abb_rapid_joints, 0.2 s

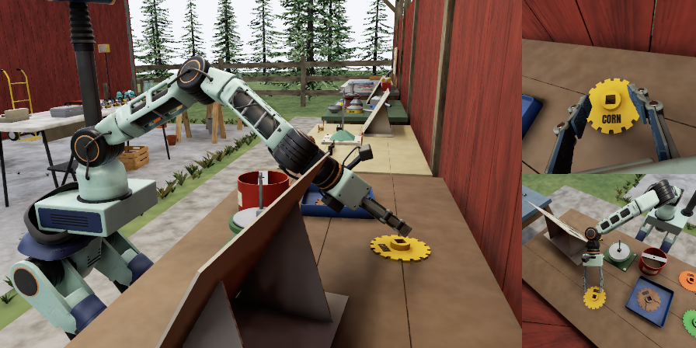R joints -3 58 -41 70 96 60 80, 805 -81 72, 67 41 -62, 53 -85 0, 66. Torso joints 224. Base. Camera 762 -947 417, -26 93 -27, 96 27 -2
MoveAbsJ [-3.2,57.9,-40.6,69.6,95.6,60.4,80.4], vmax, fine, tool0;
g_MoveTo 65.8;
Set_torso [224.3];
Set_base [0.0,0.0,0.0];

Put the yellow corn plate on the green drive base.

MoveAbsJ [-3.9,59.4,-40.0,69.9,97.6,58.5,78.8], vmax, fine, tool0;
g_MoveTo 62.8;
Set_base [0.1,0.0,0.0];
